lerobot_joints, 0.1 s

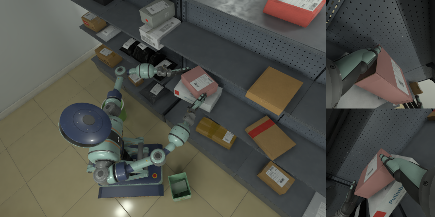R joints 89 -11 -86 44 -48 20 -133, 643 318 918, -27 96 -11, 95 25 -18, 29, tips 56 104 74, 26 143 98, 4 153 102, -18 145 97. L joints 108 88 -107 96 101 -12 83, 619 491 918, 67 -73 -12, -71 -68 18, 29, tips 55 -104 74, 27 -143 97, 4 -153 102, -18 -145 98. Torso joints 152. Camera 527 -483 2091, -8 52 -85, 99 -3 -10
{"right_j1.pos": 89.2, "right_j2.pos": -10.7, "right_j3.pos": -85.7, "right_j4.pos": 43.9, "right_j5.pos": -47.9, "right_j6.pos": 19.6, "right_j7.pos": -133.1, "right_grip.pos": 30, "right_thumb_x.pos": 55.8, "right_thumb_y.pos": 104.1, "right_thumb_z.pos": 74.0, "right_index_x.pos": 26.4, "right_index_y.pos": 143.2, "right_index_z.pos": 97.5, "right_middle_x.pos": 4.3, "right_middle_y.pos": 152.5, "right_middle_z.pos": 102.2, "right_ring_x.pos": -17.8, "right_ring_y.pos": 144.6, "right_ring_z.pos": 97.5, "left_j1.pos": 107.7, "left_j2.pos": 88.1, "left_j3.pos": -106.7, "left_j4.pos": 95.9, "left_j5.pos": 101.4, "left_j6.pos": -12.2, "left_j7.pos": 83.2, "left_grip.pos": 30, "left_thumb_x.pos": 54.9, "left_thumb_y.pos": -104.0, "left_thumb_z.pos": 74.1, "left_index_x.pos": 26.7, "left_index_y.pos": -143.1, "left_index_z.pos": 97.0, "left_middle_x.pos": 4.2, "left_middle_y.pos": -153.5, "left_middle_z.pos": 102.0, "left_ring_x.pos": -17.7, "left_ring_y.pos": -144.8, "left_ring_z.pos": 97.6, "t1.pos": 151.7}

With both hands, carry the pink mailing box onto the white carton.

{"right_j1.pos": 86.7, "right_j2.pos": -11.7, "right_j3.pos": -82.8, "right_j4.pos": 42.4, "right_j5.pos": -47.7, "right_j6.pos": 21.7, "right_j7.pos": -137.7, "right_grip.pos": 15, "right_thumb_x.pos": 55.8, "right_thumb_y.pos": 104.4, "right_thumb_z.pos": 74.1, "right_index_x.pos": 25.9, "right_index_y.pos": 141.9, "right_index_z.pos": 99.2, "right_middle_x.pos": 6.3, "right_middle_y.pos": 144.1, "right_middle_z.pos": 110.7, "right_ring_x.pos": -17.9, "right_ring_y.pos": 145.2, "right_ring_z.pos": 97.1, "left_j1.pos": 105.6, "left_j2.pos": 87.9, "left_j3.pos": -106.7, "left_j4.pos": 96.4, "left_j5.pos": 108.0, "left_j6.pos": -10.2, "left_j7.pos": 76.5, "left_grip.pos": 15, "left_thumb_x.pos": 55.0, "left_thumb_y.pos": -104.0, "left_thumb_z.pos": 74.1, "left_index_x.pos": 26.9, "left_index_y.pos": -140.1, "left_index_z.pos": 100.5, "left_middle_x.pos": 4.6, "left_middle_y.pos": -143.8, "left_middle_z.pos": 111.3, "left_ring_x.pos": -17.6, "left_ring_y.pos": -144.7, "left_ring_z.pos": 97.6, "t1.pos": 151.7}
